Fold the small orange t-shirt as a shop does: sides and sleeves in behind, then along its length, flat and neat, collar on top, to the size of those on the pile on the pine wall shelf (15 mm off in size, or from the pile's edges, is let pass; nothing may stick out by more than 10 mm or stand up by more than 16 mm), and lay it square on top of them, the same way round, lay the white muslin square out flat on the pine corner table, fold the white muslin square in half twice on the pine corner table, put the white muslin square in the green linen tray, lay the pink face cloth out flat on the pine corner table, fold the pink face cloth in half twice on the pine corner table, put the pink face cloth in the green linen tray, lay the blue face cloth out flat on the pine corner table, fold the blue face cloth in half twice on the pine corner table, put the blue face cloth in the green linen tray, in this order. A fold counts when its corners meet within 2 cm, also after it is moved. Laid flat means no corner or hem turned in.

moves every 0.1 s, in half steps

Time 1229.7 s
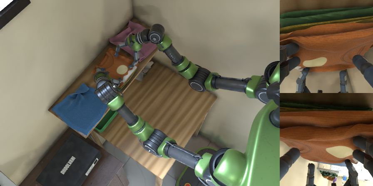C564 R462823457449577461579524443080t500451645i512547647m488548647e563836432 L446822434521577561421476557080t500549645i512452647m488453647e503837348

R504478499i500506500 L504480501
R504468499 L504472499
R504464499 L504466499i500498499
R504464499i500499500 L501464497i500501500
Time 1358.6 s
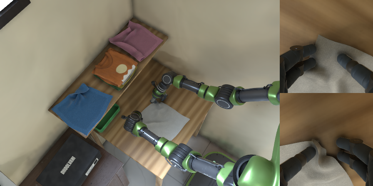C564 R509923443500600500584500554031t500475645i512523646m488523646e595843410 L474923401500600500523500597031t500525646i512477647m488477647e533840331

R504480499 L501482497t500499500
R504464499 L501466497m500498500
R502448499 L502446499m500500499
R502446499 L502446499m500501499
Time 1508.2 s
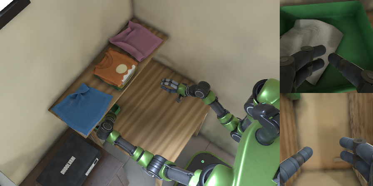C564 R515877447406504535497400502041t500470645i512528646m488528647e625899380 L422909414455573551576501565003t500511645i512491647m488490647e505875327

L492518501484502495500
L492520501482502496500
L494518500482502496500
L496520499481500494500
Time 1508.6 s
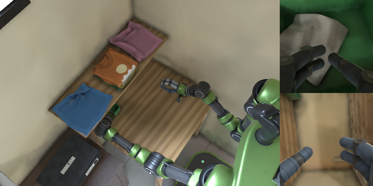C564 R515877447406504535497400502041t500470645i512528646m488528647e625899380 L420912415458579544577505564003t500511645i512491647m488490647e502871330

L498520501482500496500
L498520501482500496500
L498520501482500496500
L498518501482500496500
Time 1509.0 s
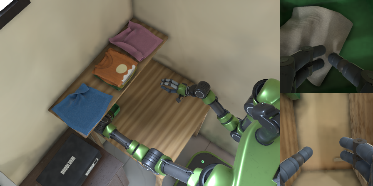C564 R515877447406504535497400502041t500470645i512528646m488528647e625899380 L420916415460584536577509563003t500511645i512491647m488490647e499867334

L498516501
L500514500
L501514497
L501514497
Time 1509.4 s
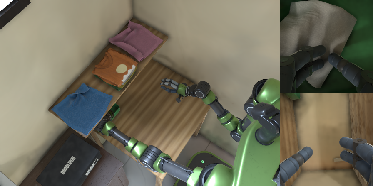C564 R515877447406504535497400502041t500470645i512528646m488528647e625899380 L419919415461587531577512562003t500511645i512491647m488490647e498864336

L501514497
L501512497
hold
hold
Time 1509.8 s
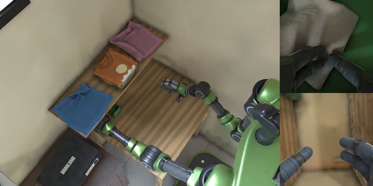C564 R515877447406504535497400502041t500470645i512528646m488528647e625899380 L419921415461587531577512562003t500511645i512491647m488491646e497863336

hold
L503502503501494497500
L505502509503488497500
L507500515506482494500m500499501
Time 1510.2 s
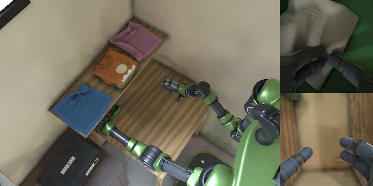C564 R515877447406504535497400502041t500470645i512528646m488528647e625899380 L419921415461587531575511565003t500511645i512491647m488490646e498863336

L508500518508480493500
L509500520513476494500
L510500522513476494500
L510500522515474493500
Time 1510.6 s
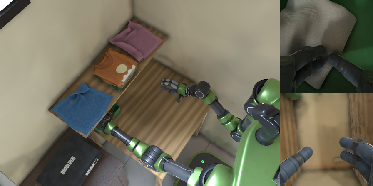C564 R515877447406504535497400502041t500470645i512528646m488528647e625899380 L420921419460586531567504574004t500511645i512491647m488489647e499865336

L510500522514474491500
L510500522514474491500
L510500522514474491500
L509502520515474493500m500501500
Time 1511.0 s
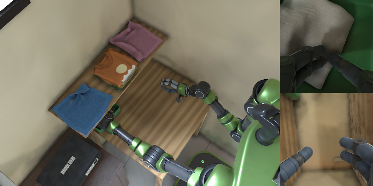C564 R515877447406504535497400502041t500470645i512528646m488528647e625899380 L421920422460586531556496583004t500511645i512491647m488490647e501866337

L509502520515474493500
L509502520515474493500
L509500520515474493500
L510500522516474492500m500499500
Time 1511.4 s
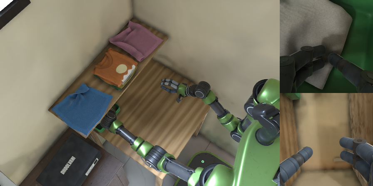C564 R515877447406504535497400502041t500470645i512528646m488528647e625899380 L422920425459585532543488589003t500511645i512491647m488491646e504868337

L509500520516474492500
L511500520515474493500
L510500518515476493500
L509500514511482494500m500498501
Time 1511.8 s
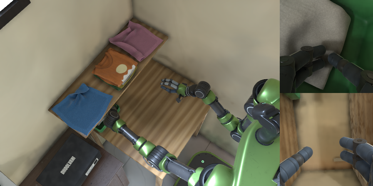C564 R515877447406504535497400502041t500470645i512528646m488528647e625899380 L423920428458585533531480593003t500511645i512491647m488491646e506870337

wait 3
Lm500498501
hold
hold
L503500503504500499500
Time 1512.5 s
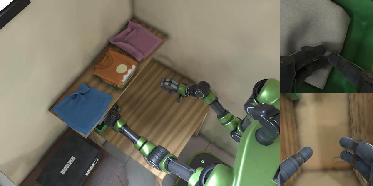C564 R515877447406504535497400502041t500470645i512528646m488528647e625899380 L423920429458584533527477593003t500511645i512491647m488491646e507871337

L504500505508500497500
L505500509511500496500m500497501
L507500508514500497500
L507500508516500497500
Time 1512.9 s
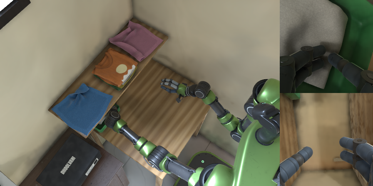C564 R515877447406504535497400502041t500470645i512528646m488528647e625899380 L424920431459583537527473592004t500511645i512491647m488490646e507871337

L507498508514500497500m500498501
L506488506
L503478503503500503500
L501470496496502508500m500499501
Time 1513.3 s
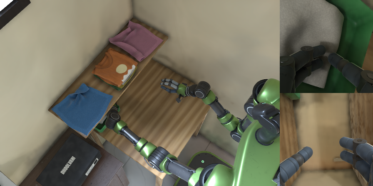C564 R515877447406504535497400502041t500470645i512528646m488528647e625899380 L425919432460582541527467591004t500511645i512491647m488488647e508872336

L498466488491504511500m500501500
L496466482487506513500
L495468480487506513500m500502499
L495476485489504510500
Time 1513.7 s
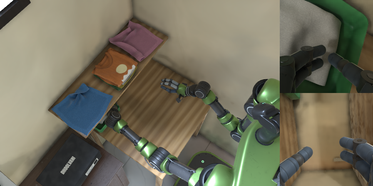C564 R515877447406504535497400502041t500470645i512528646m488528647e625899380 L424914430455581538531474592004t500511645i512491647m488489647e509873336

L497486491494502506500
hold
hold
hold
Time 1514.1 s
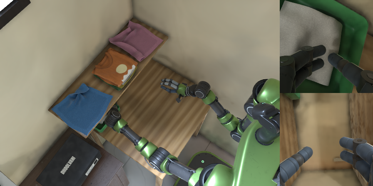C564 R515877447406504535497400502041t500470645i512528646m488528647e625899380 L423912429454581536532478592004t500511645i512491647m488490647e509873335

L496494482496504506500t500504500i500495500m500496500
L491492467492508513500t500513500i500487500m500487500
L486490454487510517500t500520500i500480500m500480500
L485488450486512520500
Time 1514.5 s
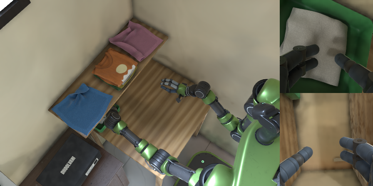C564 R515877447406504535497400502041t500470645i512528646m488528647e625899380 L422911424450579534537484591030t500525645i512477647m488477647e509875334

L485488448486512520500
L483490449486514520500i500495500
L481492451485512518500
L480494454484512516500
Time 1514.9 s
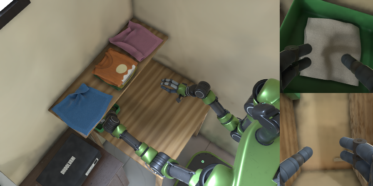C564 R515877447406504535497400502041t500470645i512528646m488528647e625899380 L419910417444577532545495589044t500531645i512470647m488470647e510877330

L479498456486512513500
L477498457486512513500
L477498457486512513500
L477498457486512513500
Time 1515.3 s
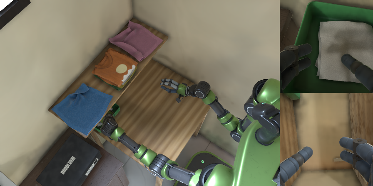C564 R515877447406504535497400502041t500470645i512528646m488528647e625899380 L415910410440575530550506586044t500532645i512470647m488470647e509877328

L475498458486512513500
L475500458486512513500
L478500459486512513500
L478498461486510513500
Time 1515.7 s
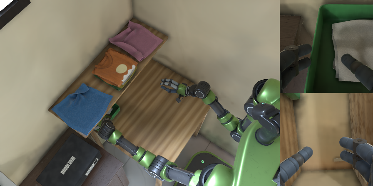C564 R515877447406504535497400502041t500470645i512528646m488528647e625899380 L411910404437572528555516582044t500532645i512470647m488470647e508878326

L486498471
L492498482
L497498492
hold
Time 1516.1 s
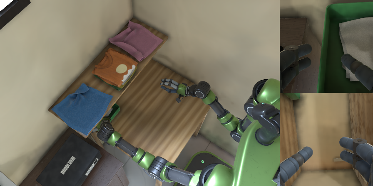C564 R515877447406504535497400502041t500470645i512528646m488528647e625899380 L409910401435571527556521580044t500532645i512470647m488470647e507878325

L502498499500502500500
hold
hold
L501498497500500500500
Lt500504500i500495500m500496500
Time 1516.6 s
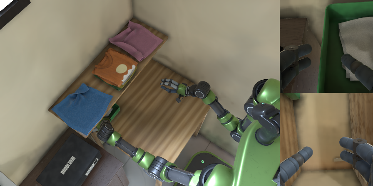C564 R515877447406504535497400502041t500470645i512528646m488528647e625899380 L409910401436572527557521580045t500532645i512470647m488470647e507878325

Lt500513500i500487500m500487500
Lt500516500i500484500m500484500
L502498499
hold
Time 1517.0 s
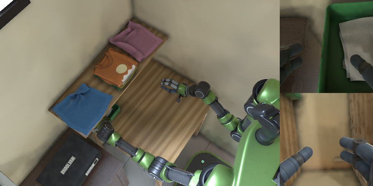C564 R515877447406504535497400502041t500470645i512528646m488528647e625899380 L409910401436572527557521580074t500547645i512455647m488455647e507878325

hold
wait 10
L499500496497500497500t500495500i500505500m500505500
L497504491494498496500
L495506487491498492500t500495500m500505500
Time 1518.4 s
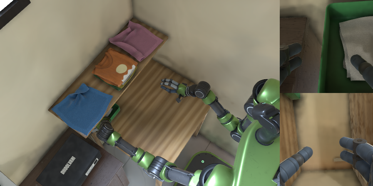C564 R515877447406504535497400502041t500470645i512528646m488528647e625899380 L409910400436573526557521580071t500545645i512457647m488456647e507877325

L495510485491496492500t500495500i500505500m500505500
L495508485491496492500i500503500m500503500
L495508487490496491500t500487499i500510499m500510499
L497510491492498490500t500496500i500503500m500503500
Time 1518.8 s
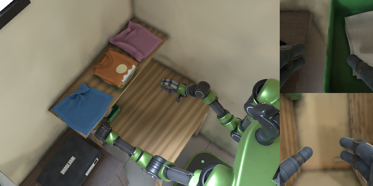C564 R515877447406504535497400502041t500470645i512528646m488528647e625899380 L408912398439576521556522580060t500539645i512461647m488461647e505875326

L497514492492498488500t500488498i500510499m500510499
L498516494492498488500t500505500i500497500m500497500
L499516496492496488500i500497500
L499516496492496488500t500507501
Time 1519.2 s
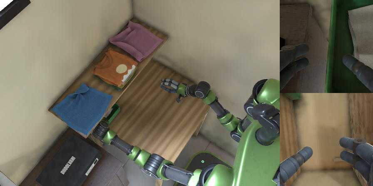C564 R515877447406504535497400502041t500470645i512528646m488528647e625899380 L407915397444581517557522579054t500536645i512465646m488464646e502872328

L499516498492496490500
L499514498
L502516499496498495500
L502514499
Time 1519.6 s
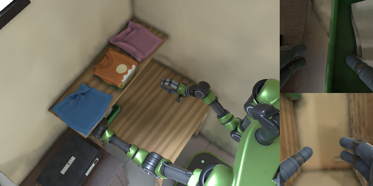C564 R515877447406504535497400502041t500470645i512528646m488528647e625899380 L407918397448584513556523580059t500539645i512462646m488462646e500870329

L502512499
L501514497500500500500
L501512497
L501508497
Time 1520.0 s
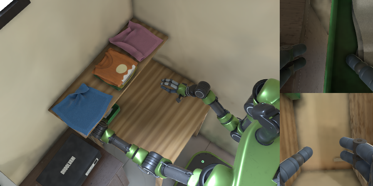C564 R515877447406504535497400502041t500470645i512528646m488528647e625899380 L407920397448584513556522580059t500539645i512462646m488462646e499869329

L502504499
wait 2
Lt500501500
L501504497t500502501
hold
L505504496497500499500
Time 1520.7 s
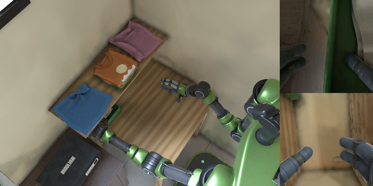C564 R515877447406504535497400502041t500470645i512528646m488528647e625899380 L407920397448584513556522580059t500538645i512462646m488462646e499869329

L508504493494498496500
L512504492494498494500t500502500
L514504491493498492500t500502500
L516504490493498492500t500503500
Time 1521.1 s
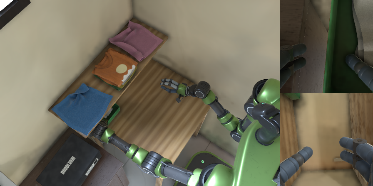C564 R515877447406504535497400502041t500470645i512528646m488528647e625899380 L408920396451586511556522580059t500538645i512462646m488462646e499869330

L516504490493498492500
L516504490493498492500
L514504491493498492500
hold
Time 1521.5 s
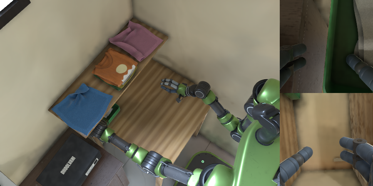C564 R515877447406504535497400502041t500470645i512528646m488528647e625899380 L410920395454588508556522580060t500539645i512462646m488462646e499869330

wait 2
L505504496
hold
Lt500502501
hold
L503498497
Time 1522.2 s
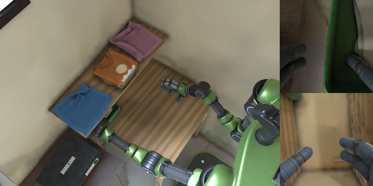C564 R515877447406504535497400502041t500470645i512528646m488528647e625899380 L411920395455589507556522580060t500540646i512462646m488462646e499868330

L501492497
L502486499t500501500
L500480500
L496480506502502506500t500499499
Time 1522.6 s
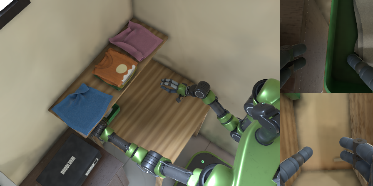C564 R515877447406504535497400502041t500470645i512528646m488528647e625899380 L411918395455589507556522580061t500541646i512462646m488462646e499868330

L492486509506504511500
L488492515509504514500
L488496515509504514500t500499500
L489500512508502510500
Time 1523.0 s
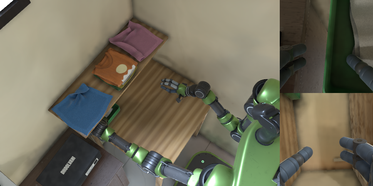C564 R515877447406504535497400502041t500470645i512528646m488528647e625899380 L408917397449586511556523579060t500540645i512462646m488462646e499869330

L496506506
L499510503
L502514499
L502514499
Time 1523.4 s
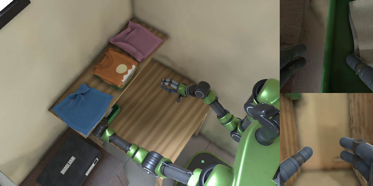C564 R515877447406504535497400502041t500470645i512528646m488528647e625899380 L408919398448585513556523580060t500539645i512462646m488462646e500869330

L502514499
L505508496499500498500
L509502495497500497500
L510502492496498493500
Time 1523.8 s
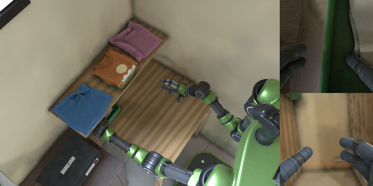C564 R515877447406504535497400502041t500470645i512528646m488528647e625899380 L408920398449585512556522580059t500539645i512462646m488462646e500869330

L513500494496498493500
Lt500501500
L507500496497500497500
hold
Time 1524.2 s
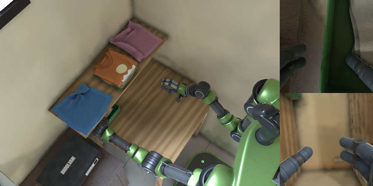C564 R515877447406504535497400502041t500470645i512528646m488528647e625899380 L410920397451587510556522580059t500538645i512462646m488462646e500869330

hold
hold
L505500496497500499500t500502500
L509500495496498495500
L513500494494498494500
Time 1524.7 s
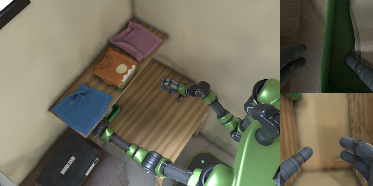C564 R515877447406504535497400502041t500470645i512528646m488528647e625899380 L410920397452587510556522580060t500539645i512462646m488462646e499869330

L513498494494498494500
L509490495
L504482494
L497472491504502505500
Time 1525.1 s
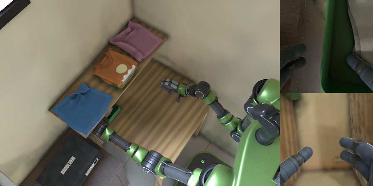C564 R515877447406504535497400502041t500470645i512528646m488528647e625899380 L411919396455589507556523580061t500540645i512462646m488462646e499869331

L489470487508504512500t500499500
L485470480512504517500
L482472479513504519500
L488478483509504514500
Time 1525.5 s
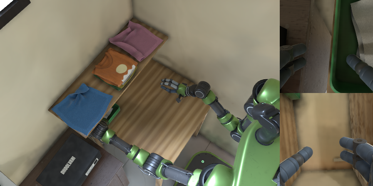C564 R515877447406504535497400502041t500470645i512528646m488528647e625899380 L409915394449585512556523580060t500540645i512462646m488462646e501872327

hold
L499494496503502503500
hold
hold
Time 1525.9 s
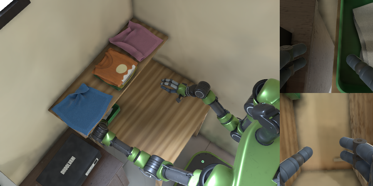C564 R515877447406504535497400502041t500470645i512528646m488528647e625899380 L408913393446583515557522579060t500539645i512462646m488462646e502873326

hold
L505492502506500506500
L509486508514502510500
L512482511519504513500
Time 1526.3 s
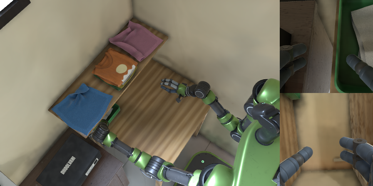C564 R515877447406504535497400502041t500470645i512528646m488528647e625899380 L408912393444580519556521580060t500539645i512462646m488462646e503875325

L515480514519504513500
L518484517518504511500
L520486521518504509500
L520490523515502506500
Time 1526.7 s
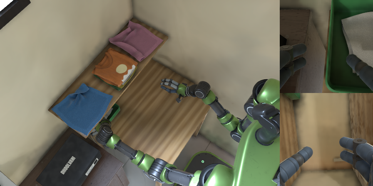C564 R515877447406504535497400502041t500470645i512528646m488528647e625899380 L411910396440575528557516581060t500539645i512462646m488462646e507879323

L522490526514502504500
L522492528511502502500
L520492527511502502500
L515494520509500501500
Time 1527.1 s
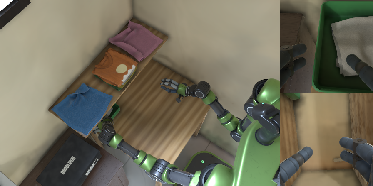C564 R515877447406504535497400502041t500470645i512528646m488528647e625899380 L414909400439573532557512581060t500539645i512462646m488462646e510880323

hold
hold
hold
hold
L510488509506496498500t500496500i500504500m500504500
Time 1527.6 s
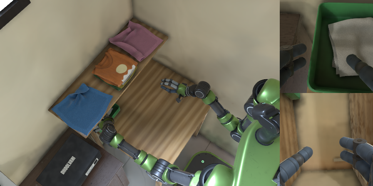C564 R515877447406504535497400502041t500470645i512528646m488528647e625899380 L415909402439572534557510581060t500539645i512462646m488462646e510881323

L515480520511492494500t500488500i500512500m500512500
L518476528513488489500t500488500
L519478530517484488500t500488500i500512500m500512500
L517484530518480485500t500499500i500501500m500501500
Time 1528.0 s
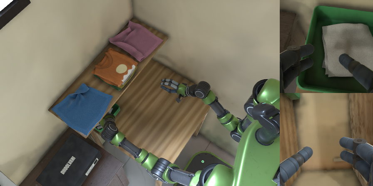C564 R515877447406504535497400502041t500470645i512528646m488528647e625899380 L417906406440572535552501586035t500527645i512474647m488474646e511881324

L516490528520476483500t500491498i500507499m500506499
L515492526521474482500t500497500i500503500m500503500
L515494526521474482500t500496500i500505500
L513498527521474482500t500499501m500503501
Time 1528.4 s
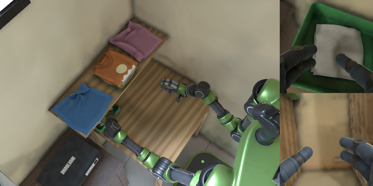C564 R515877447406504535497400502041t500470645i512528646m488528647e625899380 L419905411443574535539487591028t500523645i512478646m488477646e513881325

L511498526521472480500t500491497i500507498m500507498
L510502524521472480500t500499500i500501500m500502500
L510502522520470478500t500493498i500506499m500505499
L508504523520470478500t500504502i500498501m500499501
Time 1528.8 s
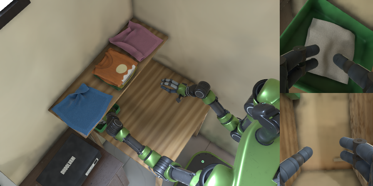C564 R515877447406504535497400502041t500470645i512528646m488528647e625899380 L421905415446577534522474594019t500518644i512482646m488481646e514881326

L507504521518470479500m500499501
L507502521518470479500
L507502521518470479500
L508504523521470480500
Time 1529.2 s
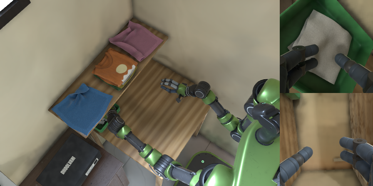C564 R515877447406504535497400502041t500470645i512528646m488528647e625899380 L421906418450580533503463593024t500522646i512480646m488480647e515881328

L507504521519472481500
L507502515514480487500
hold
hold
